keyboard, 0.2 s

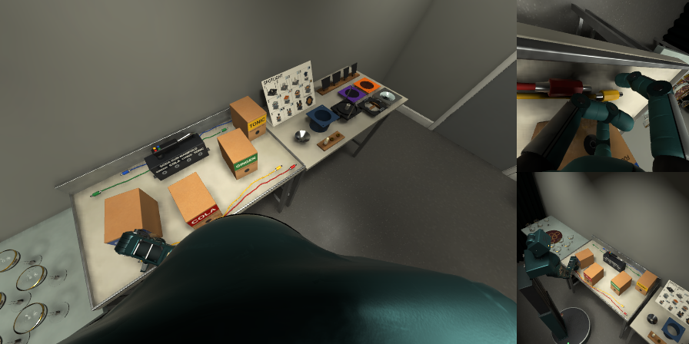R -473 847 70, -47 86 -22, -78 -52 -35, 40, tips 0 29 107, 24 14 153, -24 14 153. Base. Camera 1706, 0 86 51, 100 0 0

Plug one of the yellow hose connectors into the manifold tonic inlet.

> x18 index -14 -8 -2 middle 14 -8 -2
